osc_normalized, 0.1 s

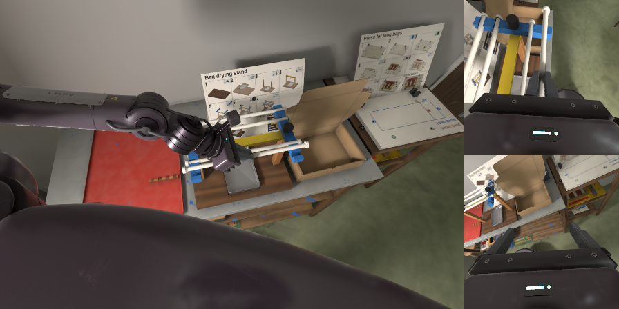R 320 -525 404, 64 42 -64, 33 -91 -26, 110. L 402 63 297, 35 -60 -72, -86 -51 1, 11. Base. Head 17 60. Camera 117 19 805, 47 15 -87, 30 -96 0

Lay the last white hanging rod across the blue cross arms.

[0.000, 0.000, 0.000, 0.000, 0.000, 0.000, -1.00, 0.004, -0.002, -0.010, 0.000, 0.000, 0.000, 1.00, 0.000, 0.000, 0.000, 0.000, 0.000]
